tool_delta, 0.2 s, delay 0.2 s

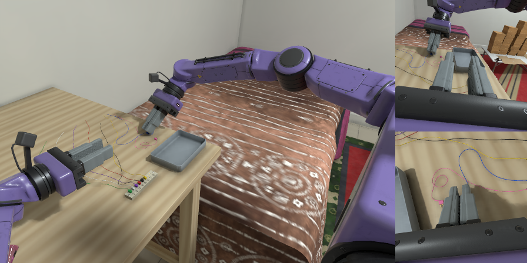R -130 463 720, -52 67 -53, -72 1 70, 7. L -192 373 486, 62 0 78, 78 0 -62, 26. Camera 486, 3 54 84, 100 -5 0

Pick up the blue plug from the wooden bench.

R539490481500507499498 L500500500
